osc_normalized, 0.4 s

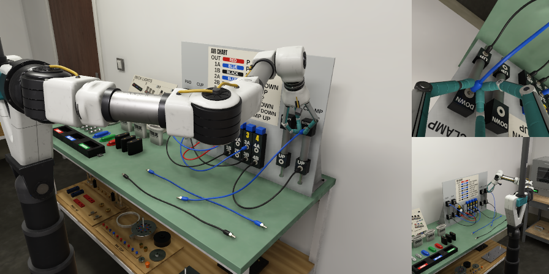R 717 -489 285, 49 5 -87, -10 99 0, 8, tips 0 -17 198, 5 5 197, -6 3 198. Base. Camera -223 -933 668, 67 63 -38, 69 -72 1

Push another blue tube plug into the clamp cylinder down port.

[0.041, 0.001, 0.000, 0.000, 0.000, 0.000, 0.86, 0.000, 0.033, -0.009, -0.035, -0.025, -0.020, 0.033, -0.020, -0.014, 0.000, 0.000, 0.000]
